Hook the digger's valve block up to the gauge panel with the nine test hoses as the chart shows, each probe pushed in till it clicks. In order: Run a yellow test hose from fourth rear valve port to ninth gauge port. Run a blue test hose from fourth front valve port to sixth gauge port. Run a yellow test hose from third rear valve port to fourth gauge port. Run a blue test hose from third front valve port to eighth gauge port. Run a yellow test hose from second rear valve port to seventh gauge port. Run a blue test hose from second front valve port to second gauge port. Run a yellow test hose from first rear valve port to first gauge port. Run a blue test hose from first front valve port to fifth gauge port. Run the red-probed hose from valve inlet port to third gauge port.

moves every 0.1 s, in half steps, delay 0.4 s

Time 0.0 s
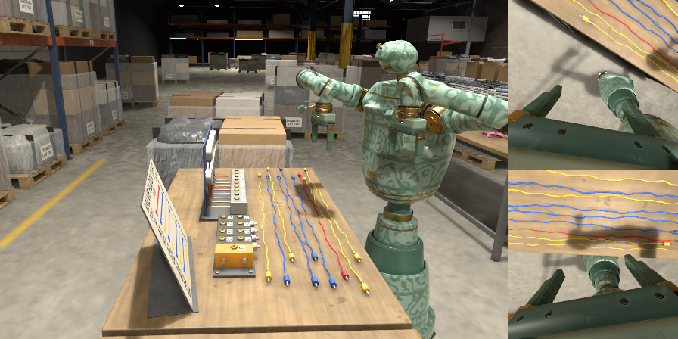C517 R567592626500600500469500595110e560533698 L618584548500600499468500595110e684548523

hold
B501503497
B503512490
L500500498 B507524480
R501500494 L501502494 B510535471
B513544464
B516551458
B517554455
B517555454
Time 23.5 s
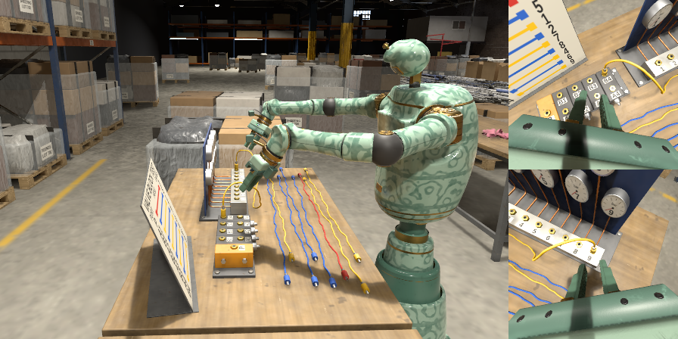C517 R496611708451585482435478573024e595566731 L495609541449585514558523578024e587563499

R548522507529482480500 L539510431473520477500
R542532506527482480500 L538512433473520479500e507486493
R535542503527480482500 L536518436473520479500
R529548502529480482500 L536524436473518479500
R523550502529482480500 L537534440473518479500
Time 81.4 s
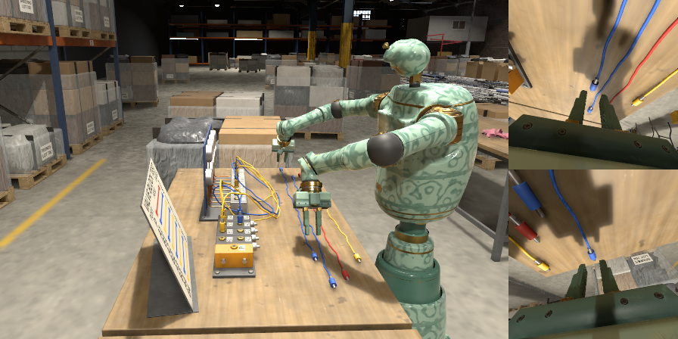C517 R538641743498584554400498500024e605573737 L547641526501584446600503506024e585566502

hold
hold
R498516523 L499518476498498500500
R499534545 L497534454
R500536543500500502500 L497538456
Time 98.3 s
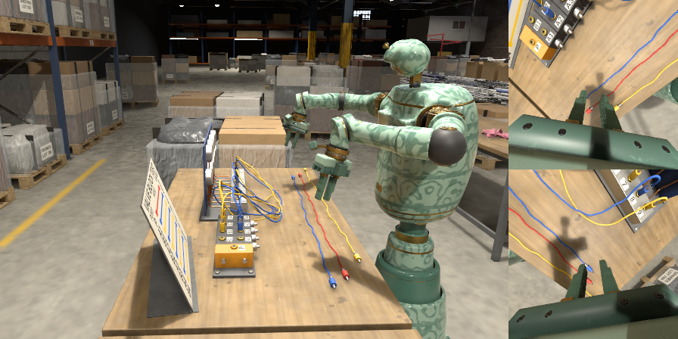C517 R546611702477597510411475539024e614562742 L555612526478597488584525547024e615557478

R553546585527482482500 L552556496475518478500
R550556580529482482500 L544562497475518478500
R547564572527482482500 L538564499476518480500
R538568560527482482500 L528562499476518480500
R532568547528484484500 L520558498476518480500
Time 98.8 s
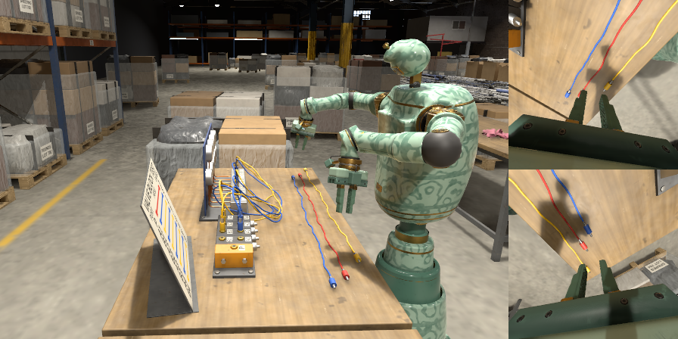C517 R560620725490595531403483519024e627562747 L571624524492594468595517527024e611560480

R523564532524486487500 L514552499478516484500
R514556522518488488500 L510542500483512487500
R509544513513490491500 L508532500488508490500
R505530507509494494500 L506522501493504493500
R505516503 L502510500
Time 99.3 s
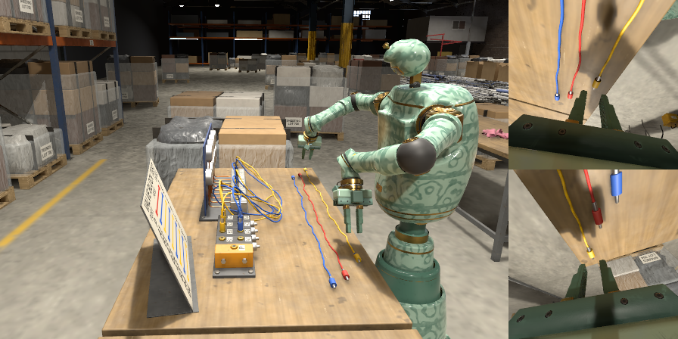C517 R570637739497586551400496502024e629565747 L578639524501586449599505509024e599567488

hold
L502500500
L502500500500502500500
hold
hold
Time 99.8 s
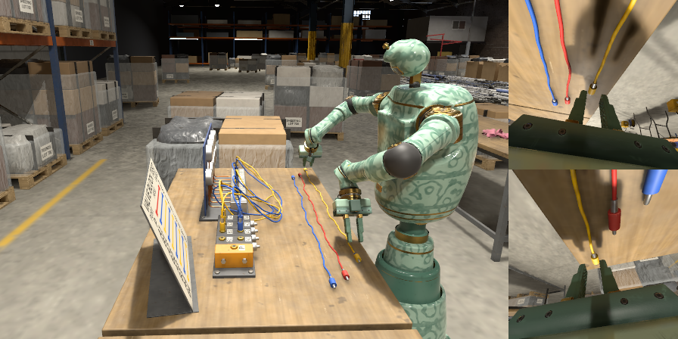C517 R571645742499582557400501497024e626568746 L579644524503582443600500505024e596570491

R495516527500502502500 L500516478
R492532551500504502500 L499534455498498500500
R495536548 L502538457
R498530529 L501530473
R501524514e491500498 L502522487
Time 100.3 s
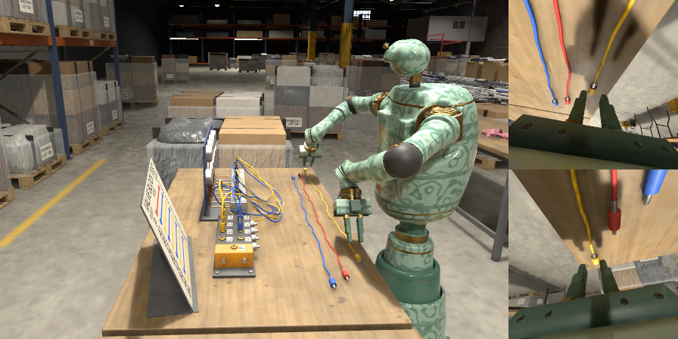C517 R571646743499582557400500497024e627568746 L579646522502582443600500504024e597571490

R501518506 L501518494
R500510500 L500512498
R502506500 L500506500
hold
hold
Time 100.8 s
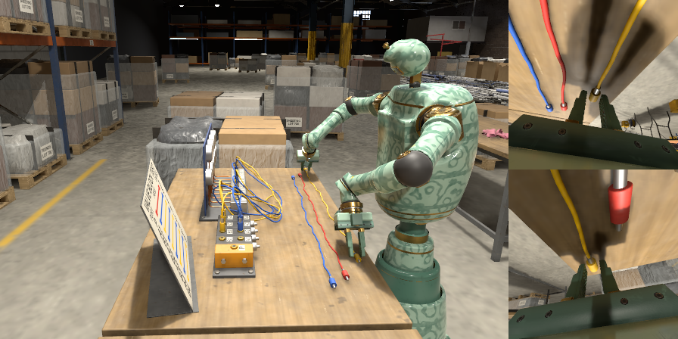C517 R570653751499582557400500499024e625569746 L579653515503582442600500505024e602575488

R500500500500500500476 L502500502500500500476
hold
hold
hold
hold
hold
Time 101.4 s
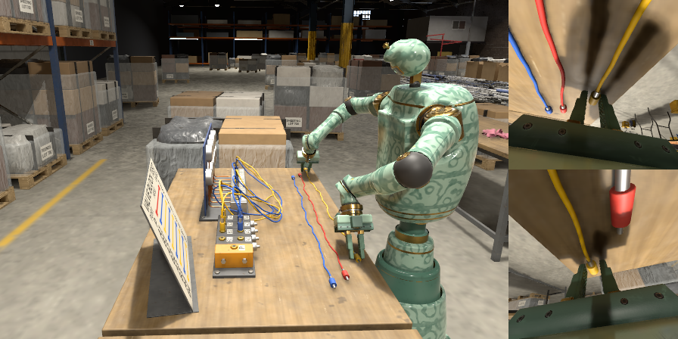C517 R570654751499582557400500499015e625569746 L579654515503582442600500505014e601575488

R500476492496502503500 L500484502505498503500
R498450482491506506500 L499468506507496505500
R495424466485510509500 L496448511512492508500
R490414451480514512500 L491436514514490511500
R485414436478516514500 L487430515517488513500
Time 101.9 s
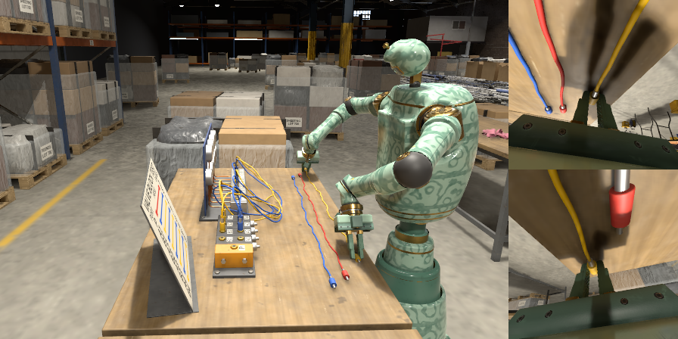C517 R570653750499582557400499499015e626568746 L579653516502582443600501505015e602575487

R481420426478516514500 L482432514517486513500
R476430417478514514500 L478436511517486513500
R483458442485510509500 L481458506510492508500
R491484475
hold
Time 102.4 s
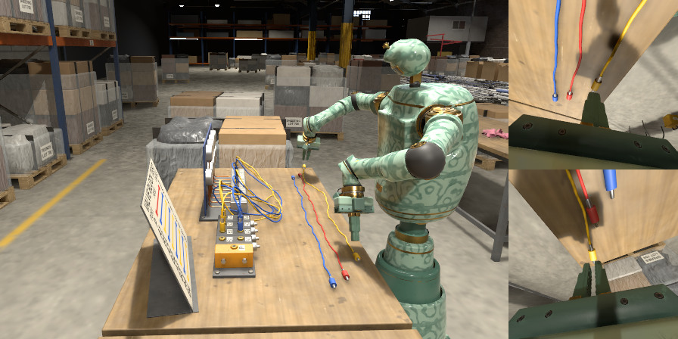C517 R567632736494590543401488512000e631562747 L576637519499589455598509515000e607566482

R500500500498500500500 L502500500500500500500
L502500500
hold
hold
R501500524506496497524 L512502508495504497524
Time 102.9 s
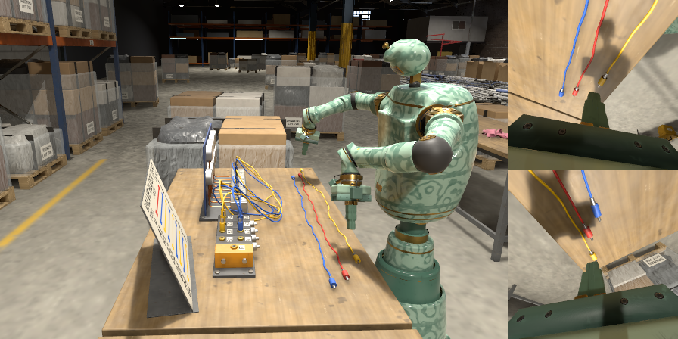C517 R564626729492593537403485517000e629562747 L574632520497591459597512519000e609564481

R501504547513492491500 L523508514491508494500
R501532549520488486500 L521526512486512489500
R501564536525484483500 L514544508481514485500
R500574522525484483500 L507548505481514485500
R500566510522486488500 L505542503485510487500
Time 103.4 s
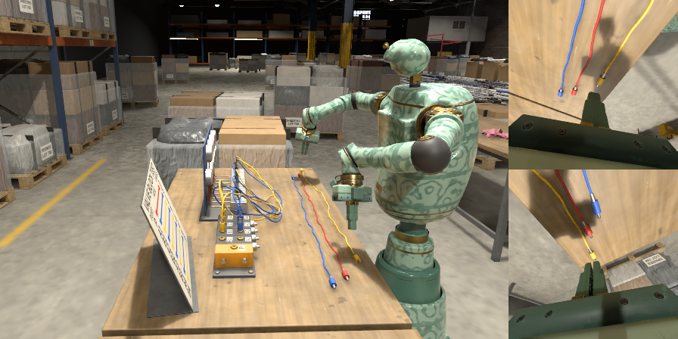C517 R565627734494591540402487514024e630562747 L576633521498590456598511516024e607564482

R503550504515490491500 L502530502490508492500
R504534501507494495500 L502520500495506495500
R502516500 L502510500
R500504500502498500500
hold
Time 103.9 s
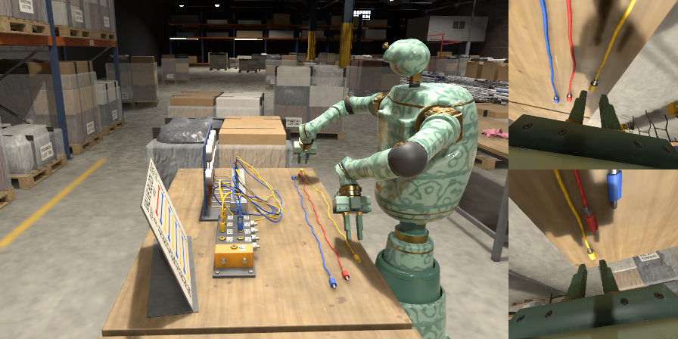C517 R565643739499583556400499500024e621569745 L578643523502583444600501505024e597570490

hold
R503516524 L499516476498502500500
R503532544 L499532455498506500500
R503536544 L502536457
R501528526 L501530473
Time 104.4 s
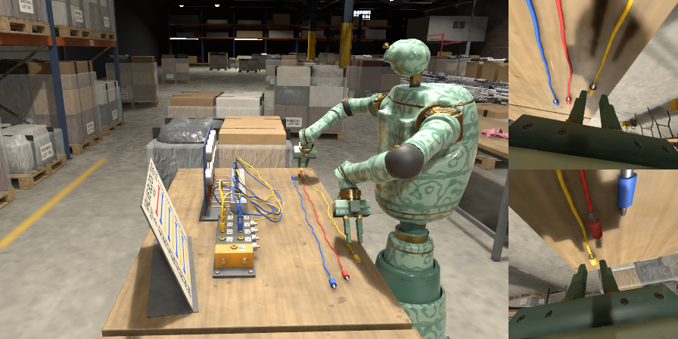C517 R565645739500582557400500499024e620570744 L578645523502582443600500504024e597570491

R501522514 L499524486
R501518506 L499518494
R500510500 L500510500
R500506498 L502506502
hold
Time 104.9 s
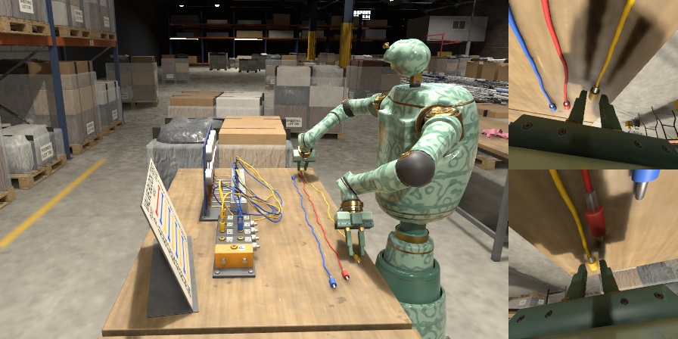C517 R565653748500582557400500499024e621571744 L578653514501582442600500501024e603575487

hold
R500502500498500500476 L500500500500500500476
hold
hold
R502502500500500500500
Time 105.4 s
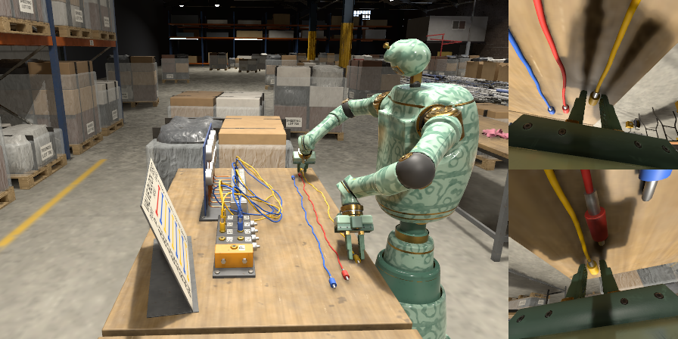C517 R565654748499582558400500499024e621572744 L578654514500582442600500501024e603576487

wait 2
R500478492496502503500 L501484504504498501500
R500450482491506506500 L500466508507496505500
R497422464483510509500 L496446511512492510500
R492408447480514512500 L492434514515488513500
R485408432476516515500 L487428515517486513500
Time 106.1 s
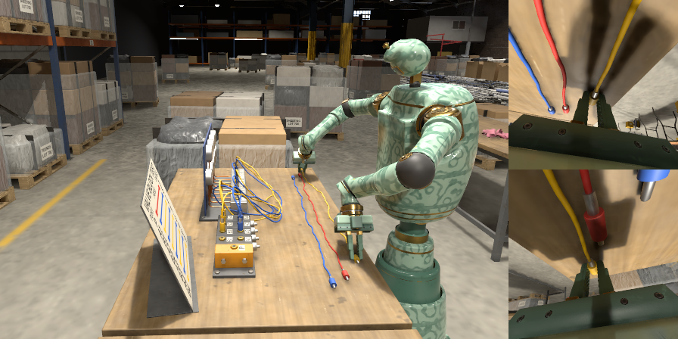C517 R565654748499582557400500499015e622571744 L578654514501582442600500501015e603575487

R481416422476518515500 L482428514519486513500
R477428413476516515500 L474430513519486513500
R475436405474516515500 L467434510517486513500
R472446399474516515500 L461438508517486513500
R472454398476516515500e457492488 L454442507519486515500
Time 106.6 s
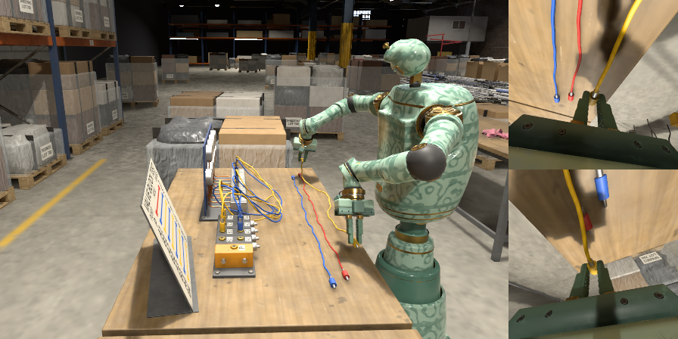C517 R562633735495590543401489511015e626564746 L576638518497588453599509511015e609566481

R469460394476516515500 L448446506519486515500
R469464392474516515500 L444452503517488515500
R468470390474516515500 L439458502517488515500
R469474392475516517500 L437464500519486515500
R466476390475516517500 L433468499519486515500
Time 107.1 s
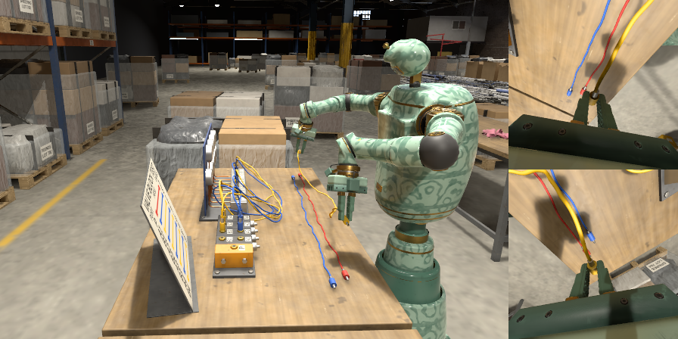C517 R555618710486596525406479528015e616563743 L566622520491594468595518526015e612560479

R464476391475516517500 L430472497519486515500
R462478391474516515500 L430474497517486515500
R463478393475514517500 L430474497517486515500
R461478394475514517500 L430474497517488515500
R456476392475516517500 L430474497520488517500
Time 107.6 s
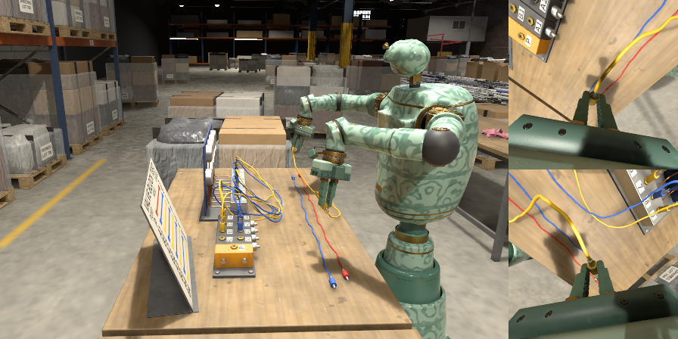C517 R547611681475597506415475547015e601564736 L549612521482597483588524541015e611558480

R455478395475516517500 L430476497520486517500
R451478397477516517500 L430478497519486515500
R447478398475516517500 L428478498517486515500
R443478399475516517500 L429478500517486515500
R440480404475514517500 L429480500517486515500e477498517
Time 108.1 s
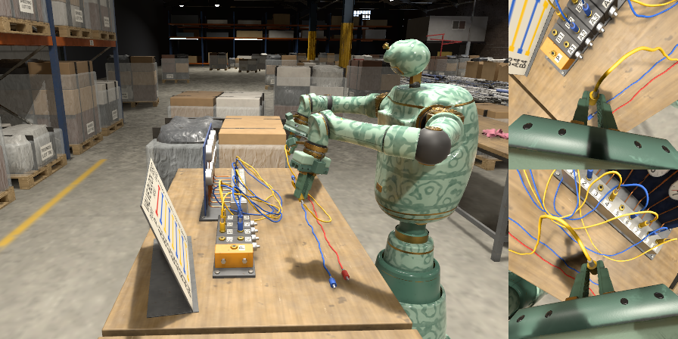C517 R536605653461592490427475564015e585565722 L531605520471596496579526555015e606559482

R435480407475514517500 L429482500517486515500
R429482410475516519500 L429482500518486517500
R424486415477516519500 L429484500520486517500
R420490416475516519500 L426484498519486515500
R419500420475516517500 L426486498519486515500
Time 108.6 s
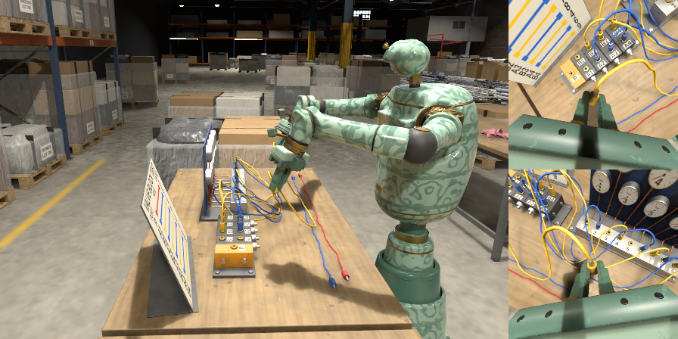C517 R521600626447582478440482578015e574569704 L512600520459591507568525569015e599559487

R421524432477516517500 L427486500517486515500
R430550446481514516500 L427488500517486515500
R449574467484510513500 L427490500517486515500
R467588488488508511500 L429496500517486515500
R484590499491506508500 L436514498517486515500
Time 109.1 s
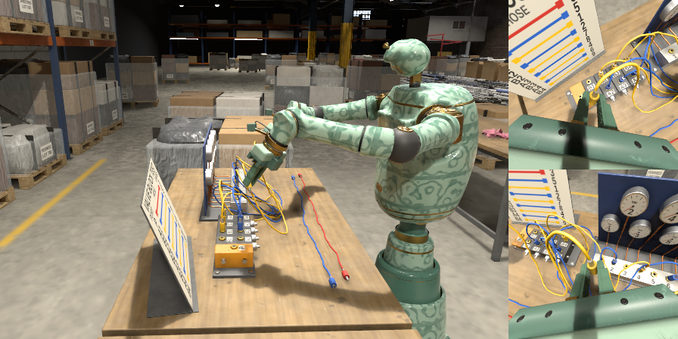C517 R501598604432567471454492588015e568576683 L492596519446583517556520581015e591561495

R493586504493504507500 L447534498520484517500
R497576507e514534497 L467556498520484517500
R496562509 L487568498517486515500
R489542518 L502574500517488513500
R485524525500500500500 L510574500514488511500e525544481
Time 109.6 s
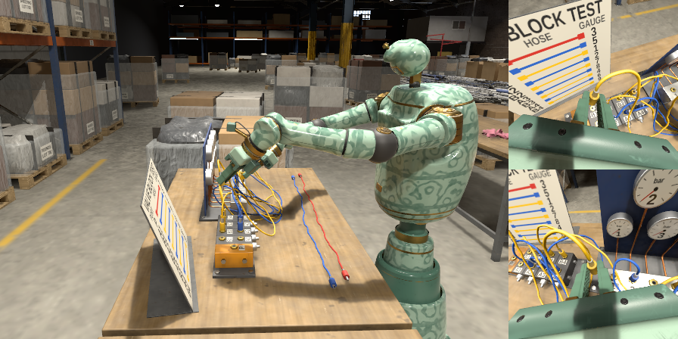C517 R490618598424557469462500593015e572589676 L474596519434572522543512589015e582565506

R481508530 L515570503512490510500e525538481
R481502530 L517562503510494508500
R481498528 L519554502507496505500
R484496523 L518542500
R494492513 L516530501
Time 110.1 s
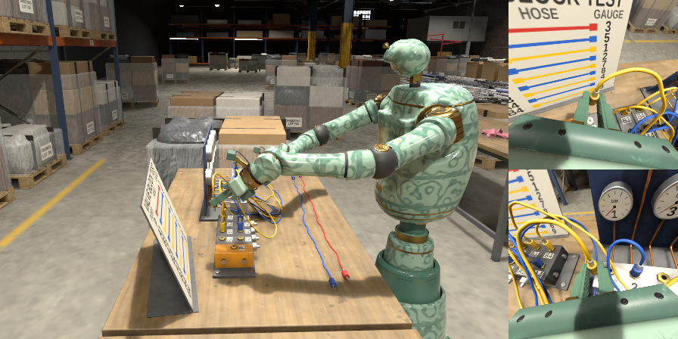C517 R487630602423556469462500593015e573592677 L472614519424560523531503595015e587577503

R503490504 L513520502
R504492499500502500500 L508510500
hold
hold
hold
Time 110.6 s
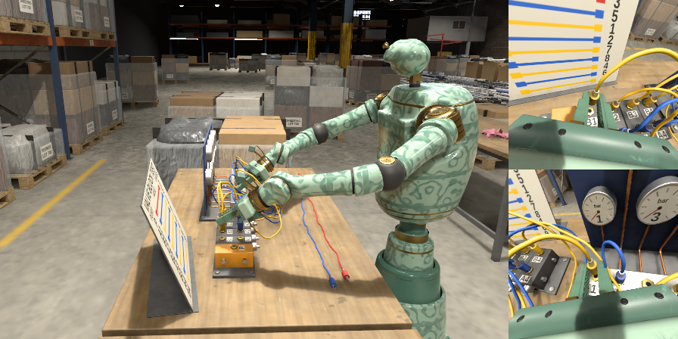C517 R484630607423556469462500593015e573591679 L476626519421557524529500596015e591583501

hold
hold
hold
hold
R502504500498500500500 L501514504500498502500
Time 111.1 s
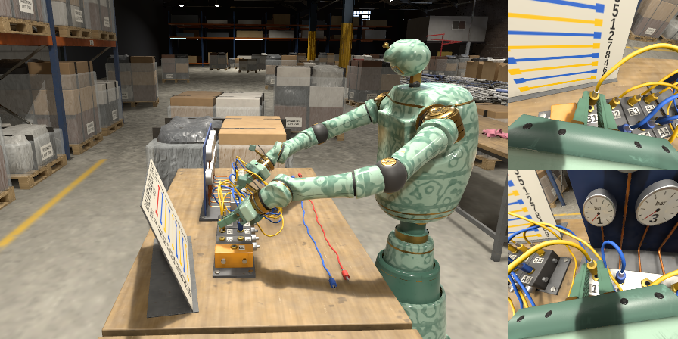C517 R484629607423556469463500593015e573591679 L477627519421557524529500596015e591583500

R500510498498498500500 L499526506501498504500
R500514498 L499528504
R500514500 L500518500
R504508499 L502512500
R504502501 L504504499
R504502501 L504500499
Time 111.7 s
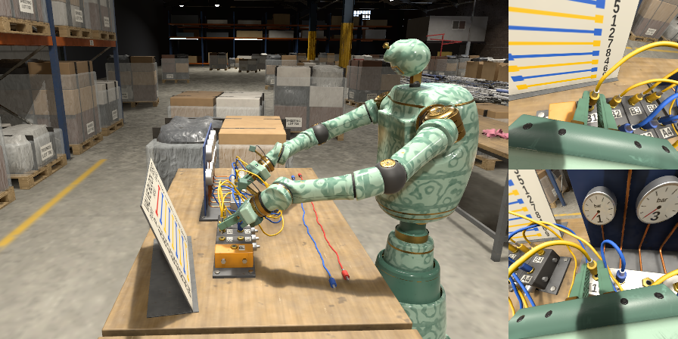C517 R484631607423556468462501593015e573592679 L476631520420556523528500596015e591586502

L504500499
R502506502 L502506500
R500510500 L502510500
L500508500
hold
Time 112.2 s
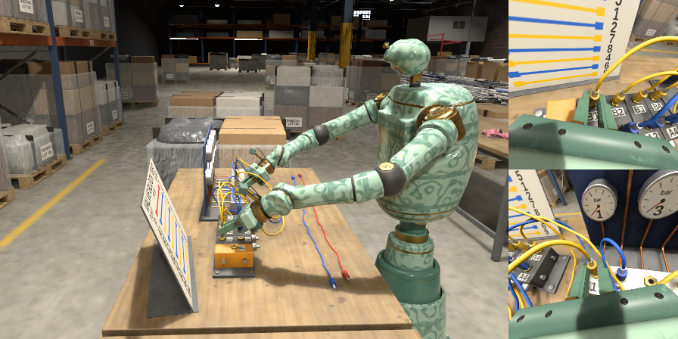C517 R485633607423555468462500593015e574593679 L477633520420555524528500596015e591586502

hold
R500512500 L500514500
R500518500 L500520500
R500522498 L500524500
R500524498 L500526500
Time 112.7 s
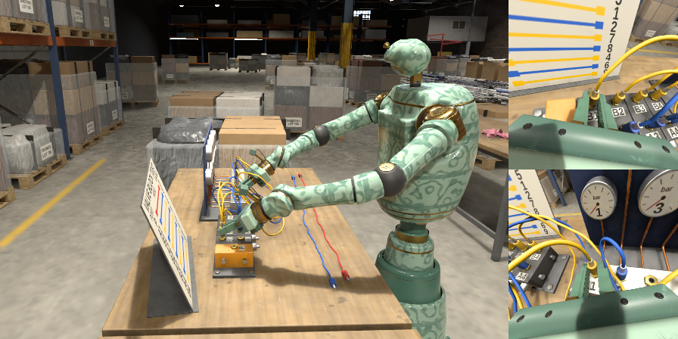C517 R485633607423555468462500593015e574593679 L477634520420555524528500596015e591587503

R500530498 L500532500
R500534498 L500536500
R500530498 L500534500
hold
R500528500
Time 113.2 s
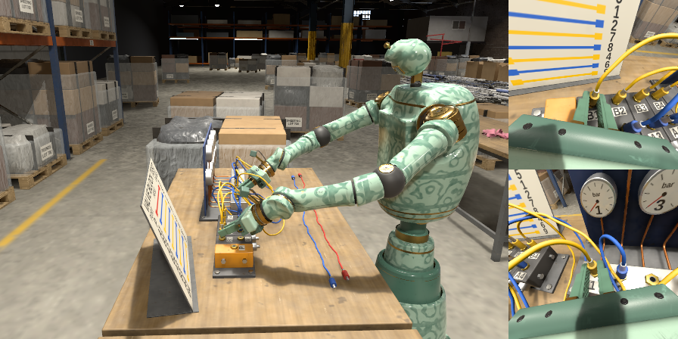C517 R485635607422553468462500593015e575595678 L477635520419553524528500596015e591589504

hold
hold
hold
hold
R500524500 L500526498
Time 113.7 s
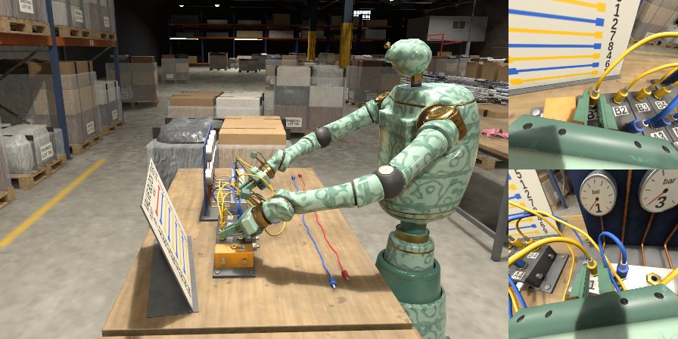C517 R485636607421553468462500593015e575595677 L477636520418553524528500596015e591590505

R500512500 L500514500
R500502500 L500504500
R500498500 L500500500
R500496500500500498510 L500498500499500496510
R500496500500500500509 L500498500500500498509
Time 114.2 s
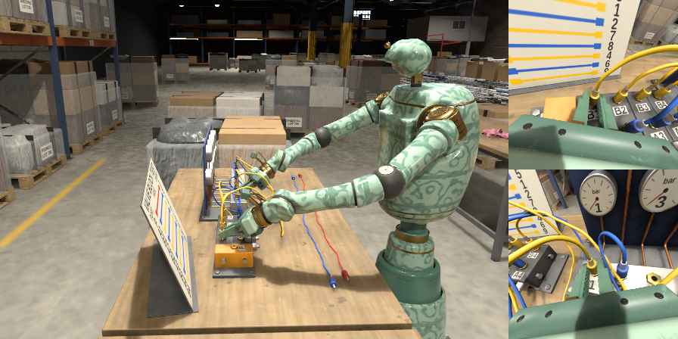C517 R485636607421553468462500593015e575595678 L477636520419553524528500596015e591590504

hold
hold
R504496501 L504498499
R518482507e498494523 L513486495
R534466516e500488543 L527472493e523474459
